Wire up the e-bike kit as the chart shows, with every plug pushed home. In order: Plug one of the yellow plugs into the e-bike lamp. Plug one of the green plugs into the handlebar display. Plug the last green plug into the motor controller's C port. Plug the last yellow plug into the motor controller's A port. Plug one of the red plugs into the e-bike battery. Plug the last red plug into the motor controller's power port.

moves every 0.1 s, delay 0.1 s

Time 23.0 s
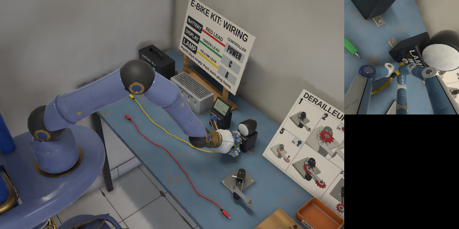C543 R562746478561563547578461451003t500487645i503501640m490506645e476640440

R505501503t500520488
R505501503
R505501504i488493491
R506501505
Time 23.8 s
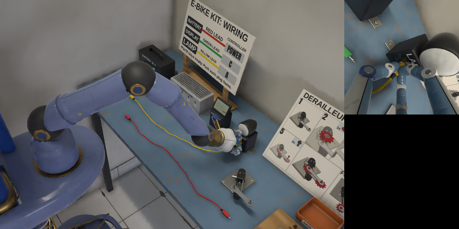C543 R564746479561563547578461451002t500487645i501500639m489506645e477642440

R509503507t500520489i488493491m525486482
R501502500
hold
hold
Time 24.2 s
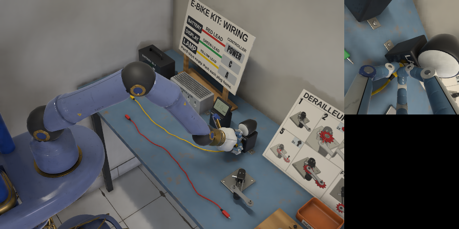C543 R564746480561563547578461451001t500487645i499499637m493508644e477642440

hold
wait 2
R500502499t500518489i491496494m519485484
R499501498t500510495i500501501m509491493
R496495496t500496500i514509508m494500501
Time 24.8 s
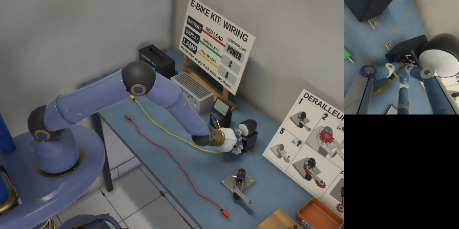C543 R564746479562563547578461450000t500487645i499499637m495509644e477641440

R493487494t500495502i517510510m491502503
R489477493500502500500t500489502i521513509m486504503
R486474497501505499500t500495502i510506504m492500502
R483485505503511496500t500492500i509505501m491502501e484481529
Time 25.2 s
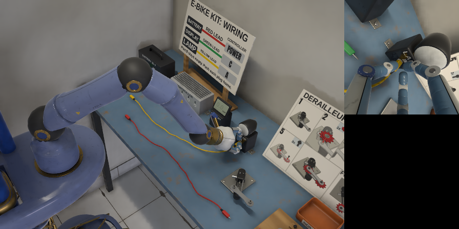C543 R561741477562563546577461449017t500482646i513507646m488511646e473636439

R482498512505518493500t500497500i504502500m495500500
R482506517505525491500t500495500i505503500m494502500
R479510518505529491500i502502500m497501500
R477511518504532494500t500495500i505503500m495503500
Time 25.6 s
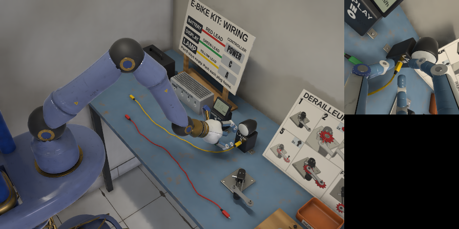C543 R554738481577555534559460430032t500476647i521512646m479512647e468631456

R477510518503533499500
R478510518503533504500
R479509519502531509500
R481507519503529512500e472505539
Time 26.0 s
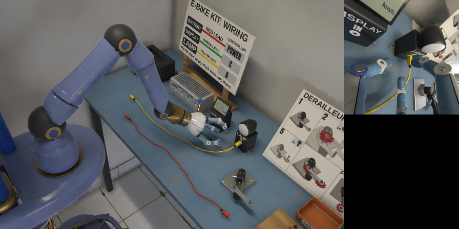C543 R545741487585552499521463410042t500471647i525514646m475515647e459635480

R483506519504526513500e488503517
R485507517504523514500e503503500
R488506513503519513500
R491504510502514510500
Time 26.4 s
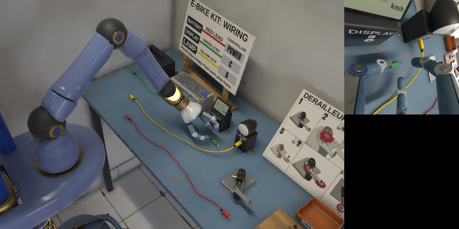C543 R538745493569567472492468405043t500471647i526515646m474515647e453636489

R495502506
R499501502500502502500
R500500500
hold
